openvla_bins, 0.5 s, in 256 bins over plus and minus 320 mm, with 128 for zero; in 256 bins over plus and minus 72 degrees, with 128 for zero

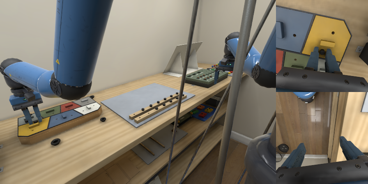R 488 -49 769, 6 92 38, -78 -19 60, 94. L -440 120 596, 6 92 38, -77 28 -57, 21. Base. Camera 364, -6 -92 -38

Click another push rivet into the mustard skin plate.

128 128 128 128 128 128 255 131 122 126 128 128 128 83 128 128 128
